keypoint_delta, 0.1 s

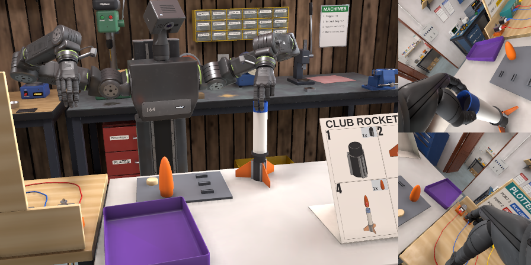R -379 246 1188, 0 100 0, 22 0 -98, 81, tips 13 -10 103, 18 89 104, 3 90 105, -11 90 102, -24 88 86. L 177 288 1215, 1 100 0, 21 0 98, 34, tips 12 -15 104, 20 -61 105, 4 -62 105, -9 -35 48, -18 -34 44. Base. Camera 533, -1 29 96, 100 3 0

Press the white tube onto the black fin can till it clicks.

R500500500t500500500i500500500m500500500r500500500 L500501499496499486502500515t502470490i498515496m500516495r500500500l500500500 B500500500
